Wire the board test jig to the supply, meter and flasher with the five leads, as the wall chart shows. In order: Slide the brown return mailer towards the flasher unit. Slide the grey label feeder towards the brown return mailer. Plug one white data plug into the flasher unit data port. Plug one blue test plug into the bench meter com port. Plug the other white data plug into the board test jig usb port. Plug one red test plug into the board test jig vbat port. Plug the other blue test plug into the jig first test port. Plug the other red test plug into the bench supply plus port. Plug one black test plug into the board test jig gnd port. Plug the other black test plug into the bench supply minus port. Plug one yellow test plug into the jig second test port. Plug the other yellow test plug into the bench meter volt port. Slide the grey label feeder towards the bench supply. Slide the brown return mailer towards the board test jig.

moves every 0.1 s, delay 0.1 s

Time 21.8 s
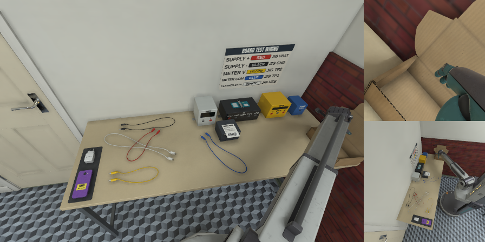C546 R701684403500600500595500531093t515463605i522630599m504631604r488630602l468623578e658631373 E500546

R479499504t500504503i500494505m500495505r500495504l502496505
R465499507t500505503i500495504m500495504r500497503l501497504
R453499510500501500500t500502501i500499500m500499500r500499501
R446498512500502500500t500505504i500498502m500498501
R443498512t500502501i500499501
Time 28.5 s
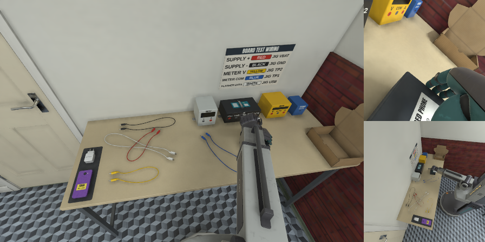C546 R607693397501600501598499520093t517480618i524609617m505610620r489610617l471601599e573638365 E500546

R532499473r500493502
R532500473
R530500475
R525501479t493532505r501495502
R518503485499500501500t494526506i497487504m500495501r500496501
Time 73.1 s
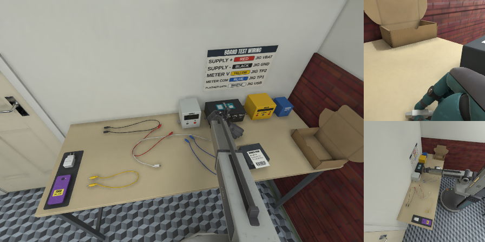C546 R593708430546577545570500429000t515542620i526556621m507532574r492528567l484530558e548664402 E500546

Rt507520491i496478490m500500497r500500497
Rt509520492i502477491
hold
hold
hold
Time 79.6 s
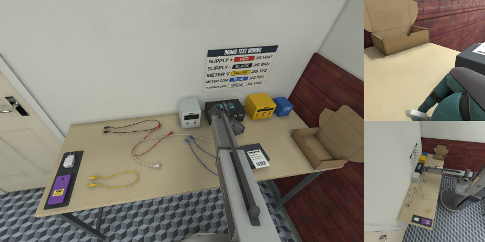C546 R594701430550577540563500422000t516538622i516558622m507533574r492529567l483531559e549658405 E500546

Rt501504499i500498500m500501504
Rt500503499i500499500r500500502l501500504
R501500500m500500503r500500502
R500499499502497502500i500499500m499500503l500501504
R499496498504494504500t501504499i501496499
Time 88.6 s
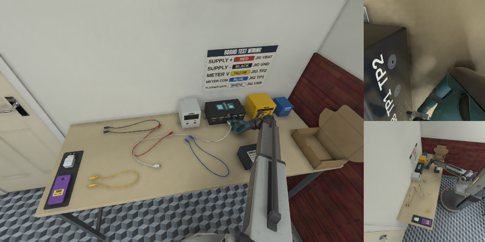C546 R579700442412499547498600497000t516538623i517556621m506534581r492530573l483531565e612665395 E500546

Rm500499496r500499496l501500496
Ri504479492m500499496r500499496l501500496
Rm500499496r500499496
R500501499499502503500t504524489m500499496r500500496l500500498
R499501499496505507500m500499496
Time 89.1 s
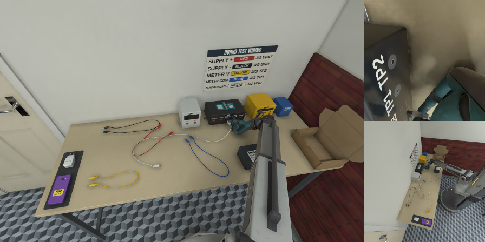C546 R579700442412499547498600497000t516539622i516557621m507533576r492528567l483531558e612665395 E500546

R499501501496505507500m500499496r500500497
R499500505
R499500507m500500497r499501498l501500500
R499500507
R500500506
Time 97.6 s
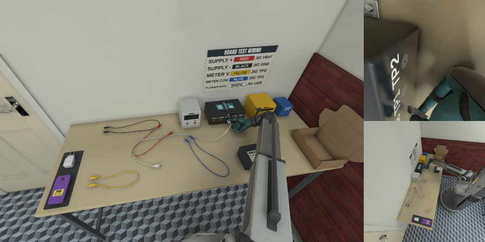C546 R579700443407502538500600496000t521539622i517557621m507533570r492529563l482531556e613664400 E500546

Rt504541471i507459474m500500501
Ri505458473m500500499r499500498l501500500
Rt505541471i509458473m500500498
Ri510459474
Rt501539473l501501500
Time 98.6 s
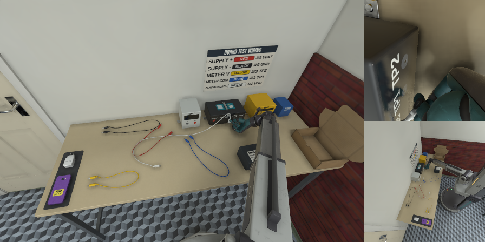C546 R579700444407502538500600496000t533562610i519541615m507532570r492529564l483531557e613664400 E500546

Rt485497504i501494497m500501505r500500502l501500504
Rt489510494i505478485m500500501r500500499l500500502
Rt488510494m500500498r500500497l501500500
R500500499t487506497i504481488l501500499
R501499494t484494505i501494497m500500499r500500499l501500500
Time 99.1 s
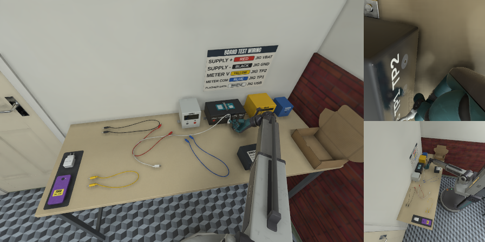C546 R579700443407502538500600496000t533564611i519543616m507533573r492529565l482531559e613664400 E500546

R502498490501500498500t483490507i500499500m500500503r499500502l501500503
R502496489504499487500t484492506i500498499m500501504r499500503l501500504
R501494489507499475500t484494505i501496498m500501504r499500503l501501504
R500493489508499471500m500501503l501501503
R500493489509499470500t483486508i499505502m500501504r500500502l501501503
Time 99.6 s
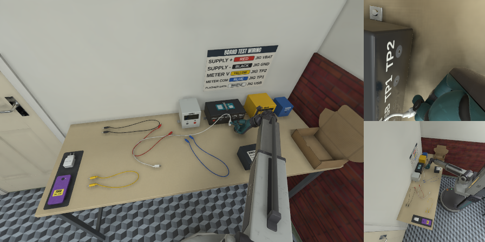C546 R579699438410521538525597504000t533562613i519544617m506533576r492529569l482531562e608657394 E500546

R500493490509499469500t481482509i497509503m500501506r500501504l500501505
R499494491508498472500m500502506r500501505l500501506
R500496495505496481500m500502505r499501505l500501505
R501499499502494489500t485500502i502493497m500501502r500500501
R502501502502490491500t486507497i503486492m500499497r500499497l501500498
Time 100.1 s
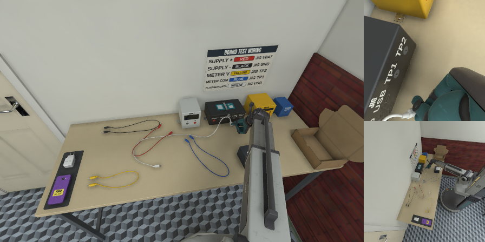C546 R581697434425554538564575518000t533561613i519543616m506536584r491531576l482532568e592645383 E500546

R502500502503485489500t483490506i499502501m500498496r500499496l501499497
R503499502504481486500t482483509i498509503m500499499r500500498l501500499
R504499502505478484500m500501503r500501502l500501503
R504500502507477483500t483488507i499504502
R504500501509476483500t487510494i504482489m500500499r500500499l501500500
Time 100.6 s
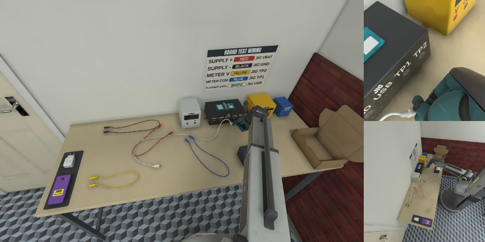C546 R582697434430569520570558542000t533561613i519543616m506535582r492530574l482531567e590643385 E500546

R504499500511476484500t485499502i501493497m500498496r500499496l501499496
R504500500512476485500t482483509i498509503m500499498r500499497l501500499
R503502501513475487500m500501502r500500501l500500502
R503505501512474489500m500502504r500501503l500501504
R504509500511473492500t486503499i503488493m500501502r500500501l500501502
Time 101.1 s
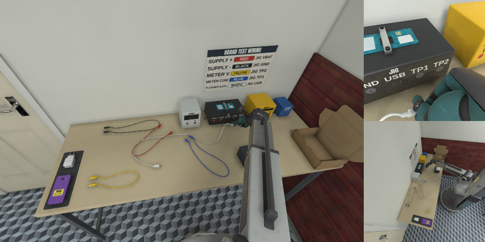C546 R585698434449586507550523583000t533561613i519543616m506535583r492530575l482531567e590644382 E500546

R504512500509471495500t488514491i505477485m500499497r500499496l501500498
R504512500509472496500t488512492i504479486m500498496l501499496
R504511500508474497500t485493505i501498500m500498496r500499496
R503510500507478498500t483484509i499508503m500500499r500500499l501500500
R502508501506483499500t484489507i499503501m500501501r499501501l500501502
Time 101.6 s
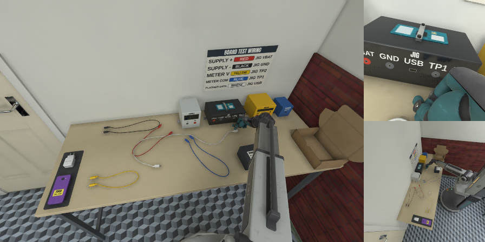C546 R587704433457590497504505600000t532560614i520544617m507534580r492530572l482531564e600652384 E500546

R501505500503490500500t483489506i498503501m500501503r499501502l500501503
Rt484487506i499507502m500501504r499501503l500501503
R500500500m500501504r500500503l500501504
R500500500500500500500t485491504i499503501m500501503r500500502
Rt493525482i506471480m500498496r500499496l502499496
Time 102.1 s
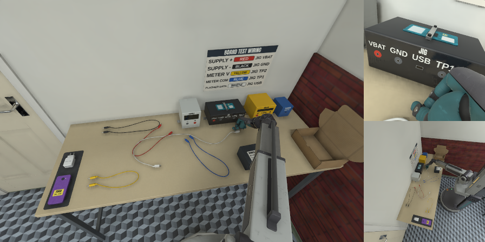C546 R587706433458591496492501600000t529555617i518547618m506535584r491531576l482532568e604655386 E500546

Rt492518488i504477487m500498496r500499496l502500496
Rt488494503i499502500m500498496r500499496l502500496
Rt486486507i496509503m500499496r500499496l501499496
Rt487487507m500500498r500500497l500499500
R500500501t489493505i497503500m500501500r500500499l500500502
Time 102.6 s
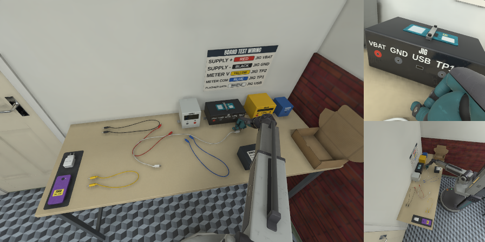C546 R587706433458591496492501600000t529553618i518547618m507533579r492529572l483531563e604655386 E500546

R500498501i497503500m500501501
R500493502t490494503i497502499
R500487503t490492503i496502500r500500498l500500501
R500482502t491492503m500500499l501500500
R501480501t493490504i495503501
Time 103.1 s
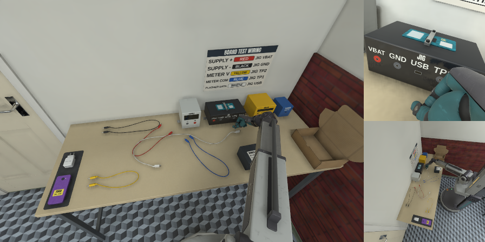C546 R587702434458591496492501600000t529555618i518548617m507534580r492530572l483531564e604653386 E500546

R506482499t492484505i493510503m500501502r500500501l500501502
R509486499t492475505i492518504m500502506r500501503l500500504
R506493500t492473504i491520504m500502507r499502504l500500505
Rt494483502i494512502r500501503l500500504
Rt496493500i496504500r500501503
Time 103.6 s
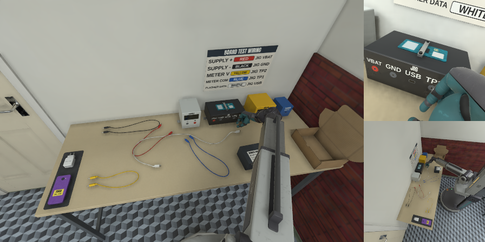C546 R590695433458591496492501600006t522531622i515567623m507536585r491531576l482531568e606646386 E500546

Rt497498500i498500500l500501502
R500500500500501500500t497501499i498497499
R499500499500505500500i499497500
R499500499500510500500t498502500l500501501
R499501498500516499500
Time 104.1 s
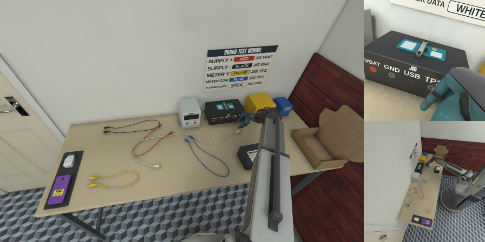C546 R590695433458591498497501600008t517528622i515567623m507536586r492532578l482532570e605646385 E500546

R498502497500522499500
R498502496500528499500i499500500
R498502496499532498500t499500500
R497501496499534498500i500499500
R497501496499535498500
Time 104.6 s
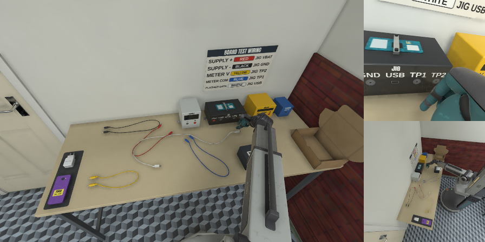C546 R589696432463591517544502590007t516529622i515566623m507536586r492532579l482532570e592645375 E500546

R497501496499535498500
R497500497499534498500
R497500497499534498500
R498500497499535498500
R498499498499535498500
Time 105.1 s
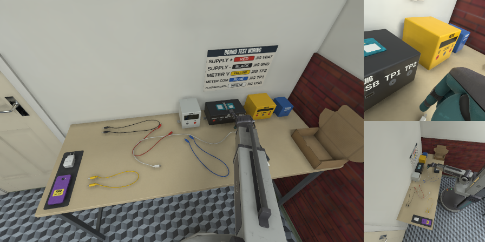C546 R588696430480592534589502546007t516529622i515565623m507536586r492532579l482532570e571645373 E500546

R497499498499535498500
R497499498498535498500
R497500499498535499500
R496500499498535499500
R496501499498535499500
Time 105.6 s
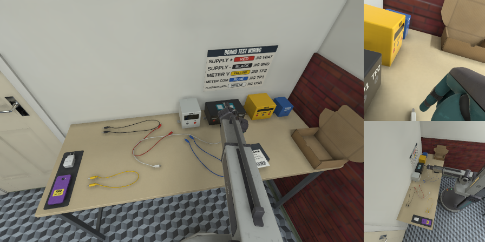C546 R587696429503593538599501490007t516529622i515565623m507536586r492532579l482532570e556645385 E500546

R497502499498535500500
R497503499498534501500
R497503499498533501500
R497503500498531500500
R498503500498526500500
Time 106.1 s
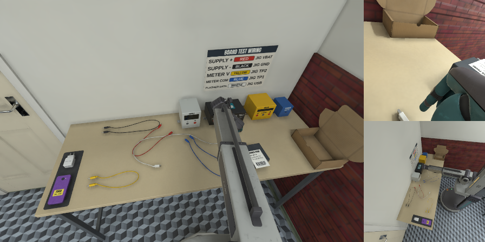C546 R586697427525593526570501428007t516529622i515565623m507536586r492532579l482532570e551646405 E500546

R499503500498520501500
R500502500499514501500
R501501501499508501500
R501500501499504500500
hold
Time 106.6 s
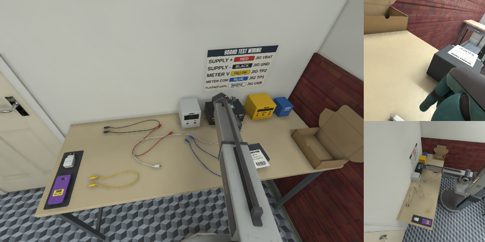C546 R585698427530594517548500412007t516529622i515565623m507536586r492532579l482532570e553647417 E500546

R500500500
hold
R501501501501500499500
R503504502502501497500
R505508503504502493500
R507512506506503488500
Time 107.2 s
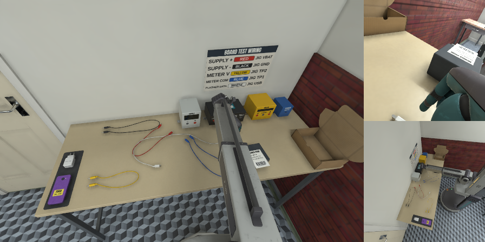C546 R586699427533593517546500411007t516529622i515565623m507536586r492532579l482532570e553648417 E500546

R507515506507504486500
R504516504507504486500
R502515502505504488500
R501511501503503491500
R501507501502501494500
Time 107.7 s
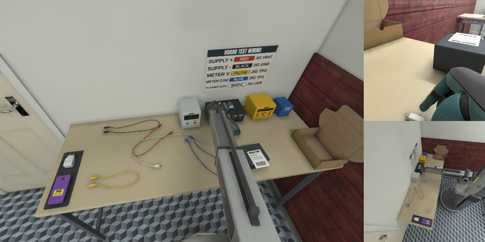C546 R589706429555580523540500408007t516529622i515565623m507536586r492532579l482532570e548661418 E500546

R500503500
R500501500
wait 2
Rt499503500i500497500
R500501500501499500500t500506499i501495499
hold
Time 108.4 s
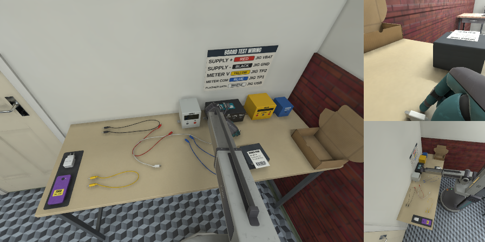C546 R589708430559577524539500408006t515530622i515565623m507536586r492532579l482532570e547664418 E500546

Rt500505500i501497500
R500497500500499500500i500498500
R500493500500498500500t499503500i500497499
R501489499500496500500t501512496i501493498m500500499r500499498l500500499
R501487499500493500500t503525489i504480493m500498496r500499496l501499497
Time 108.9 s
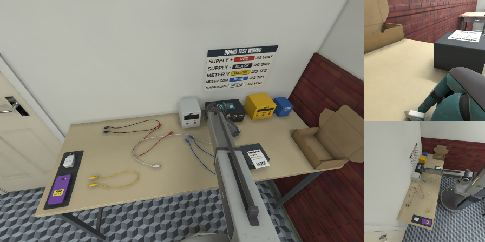C546 R589707429559577526541500409000t515536622i516559622m507536586r492532579l482532570e546663416 E500546

R501485499500490500500t505535480i506468485l501499496
R501485499500489500500t506539474i505460476m500498496r500499496l502499496
R501491499500492500500t508536477i501464479m500498496r500499496l502500496
Rt510532482i503470485m500498496r500499496l502500496
Rt511525488i503478491m500498496r500499496l501499496
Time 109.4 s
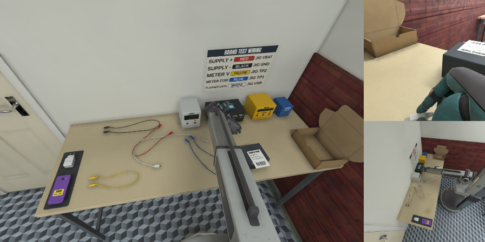C546 R589700429553577535555500416000t510541621i518556621m506536583r492530574l483531565e545657409 E500546

Rt510519493i501486495r500499496l500499496
Rt510514495i501490497m501499496r500499496l500499496
Rt507511496i501494498m501499496r500499496
Rt503509497i500496499m501499496r500499496l500501498
Rt500507498i500498500m500499496r500500497l500501500
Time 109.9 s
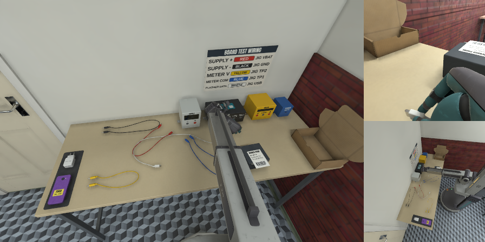C546 R589700429553577536555500417000t517539622i517558621m507535579r492529568l484530558e545657409 E500546

Rt499505498i500498499m500499497r500501499l500501503
Rt500508497i501493498m500499499l500500504
Rt500509497i501491498m500499498r500501499l501500502
Rt501509497m500499497r500500497l501500499
Rt501510497m500499496
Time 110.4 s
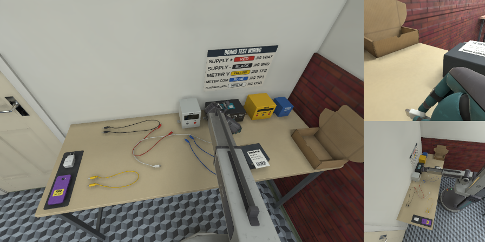C546 R589700429554577536555500417000t516539622i516559622m507533575r492529567l483531560e545657409 E500546

Rt501510496r499500496l500500499
hold
hold
R499499500501497500500
R497498500502492502500
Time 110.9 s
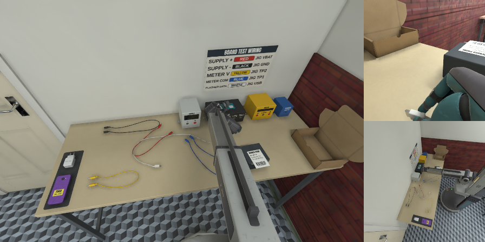C546 R589700429554577536555500417000t516539622i516559622m507532571r492529565l483531557e545657409 E500546

R495497499504486503500
R493496498505481505500
R491494498506476507500
R491493499507472509500
R490493499506469511500
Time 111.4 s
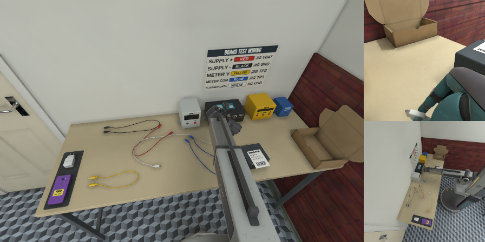C546 R586698429539577551573509432000t516539622i516559622m507532571r492529565l483531557e545652394 E500546

R491494500506469513500
R495497502507473518500
R501500503507477524500
R504501505506480528500
R505501506505482530500
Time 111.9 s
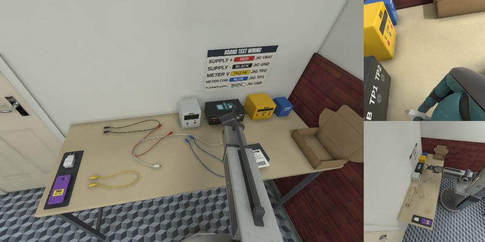C546 R580696431481570569589542483000t515539622i516558622m507532571r492529565l483531557e560645374 E500546

R505501507503482531500
R505502508501483531500
R504504510500488531500
R502507511499494531500
R501508509498498527500
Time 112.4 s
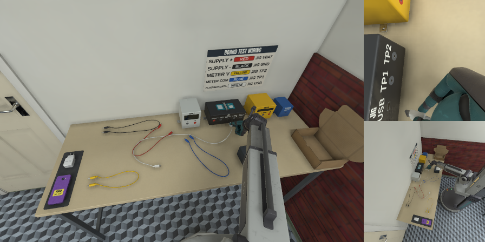C546 R580696434434545560560580506000t515539622i516558622m507532571r492529564l483531557e589648377 E500546

R501507507497500522500
R501505505498500516500
R500504504499500512500
R500504505499502511500
R499505505499504513500
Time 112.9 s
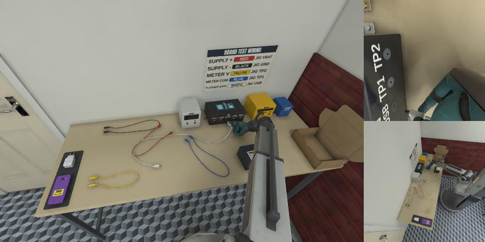C546 R579699437420515558521598504000t515539622i516559622m507532571r492529564l483531557e602657382 E500546

R499506505500504514500
R499506505500503513500
R499503503500502508500
R500501501500501503500
hold
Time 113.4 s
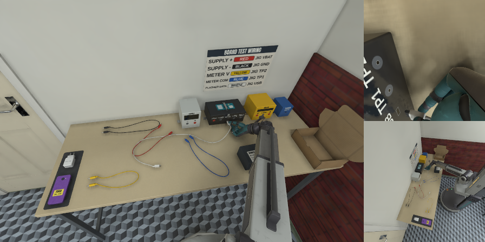C546 R579701440422498563500600503000t515539622i516559622m507532571r492529564l483531557e605665383 E500546

hold
R499500501502502499500
R499500503504504497500
R498501503504505497500
R498501503504505497500
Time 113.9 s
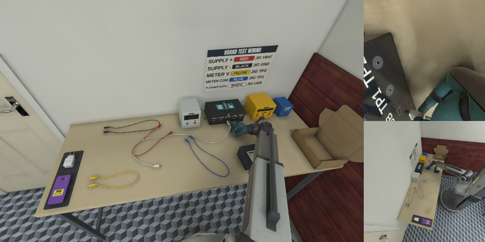C546 R579700440424497565500600505000t515539622i516559622m507532571r492529564l483531557e604666382 E500546

R499500504
R499500506
R499500506500501500500
R499500505
R500500505
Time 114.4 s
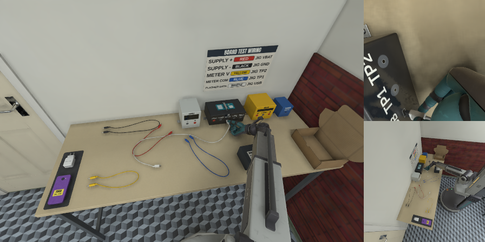C546 R578701443427497569504599509000t515539622i516559622m507532571r492529564l483531557e601666382 E500546

R500500505
R499500504
hold
hold
R499500500
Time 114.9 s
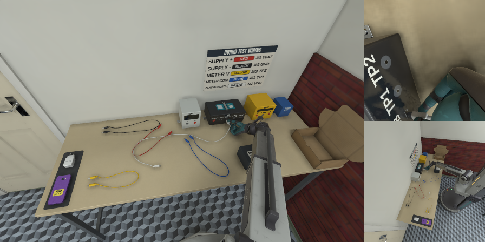C546 R578701444427497569505599509000t515539622i516559622m507532571r492529564l483531557e601666383 E500546

R500500498
R502500497
R504499496
hold
hold
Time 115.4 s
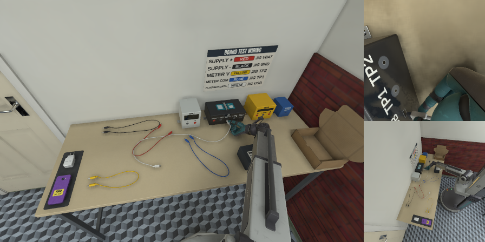C546 R579700442428497569505599509000t515539622i516559622m507532571r492529564l483531557e602666381 E500546

hold
R500501500499503502500
R500501500498506505500
R500500500498507506500
R499500500498506505500
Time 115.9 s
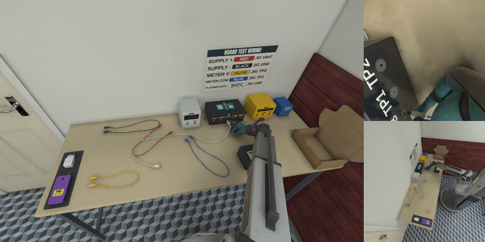C546 R579700442431495572501600508000t515539622i516559622m507532571r492529564l483531557e601666380 E500546

R499500502499504503500
R500500503
R500500504
R500500504
R500501503
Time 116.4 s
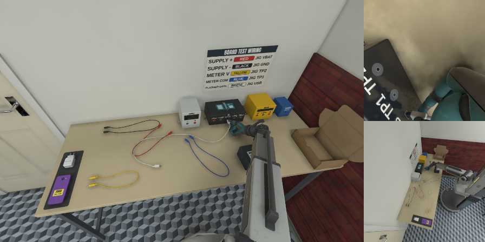C546 R579700443436493576497600506000t515539622i516559622m507532571r492529564l483531557e600667380 E500546

R499500503
hold
hold
hold
Rt503514495i502489497m500500499l501500500
R499500503t503515494i502488496
